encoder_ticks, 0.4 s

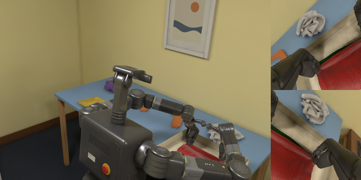R joints 79 43 -69 85 -118 79 -140, 590 -245 823, -25 0 -97, 97 -1 -25, 0, tips 15 35 124, 21 50 126, 5 49 125, -13 47 122, -27 49 109. L joints 98 4 -100 65 75 -71 65, 591 -40 822, -26 0 -97, -97 1 26, 1, tips 15 -35 125, 21 -52 126, 3 -51 126, -13 -47 122, -28 -49 109. Torso joints 209. Base. Camera -583 -713 1721, 65 64 -40, 71 -70 3
2945,2536,1261,3016,700,2948,454,0,15,35,124,21,50,126,5,49,125,-13,47,122,-27,49,109,3165,2097,906,2793,2902,1244,2789,1,15,-35,125,21,-52,126,3,-51,126,-13,-47,122,-28,-49,109,209,0,0,2048

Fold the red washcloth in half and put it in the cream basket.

2944,2533,1260,3009,700,2945,450,0,18,66,110,19,31,117,5,40,121,-13,47,122,-28,49,109,3163,2097,905,2792,2900,1246,2790,0,19,-70,109,18,-32,117,5,-42,121,-13,-48,122,-28,-49,109,209,0,0,2048
